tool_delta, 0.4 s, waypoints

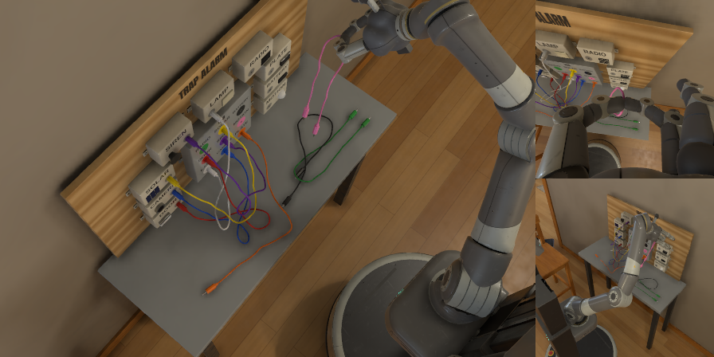R 197 1019 764, -55 74 39, 55 -4 84, 0, tips 0 -12 158, 30 94 176, 0 7 161, -30 94 176. Base. Camera 1490, 2 92 38, 100 -3 0

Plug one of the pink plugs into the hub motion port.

R476589551507500492500t500508495i500500499m500486491r500500500 B500500500
